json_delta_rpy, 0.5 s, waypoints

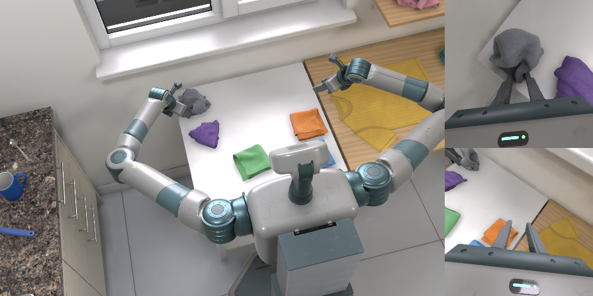R 612 -274 970, 50 29 -82, 50 -87 0, 40. L 758 277 798, 28 -29 -91, -71 -71 0, 36. Base. Camera -530 254 2536, 52 -5 -85, -22 -97 -8

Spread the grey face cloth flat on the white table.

{"right": {"position": {"x": -0.1, "y": 0.3, "z": 0.1}}, "left": {"position": {"x": 0.0, "y": 0.3, "z": 0.4}, "grip": 0.18}}
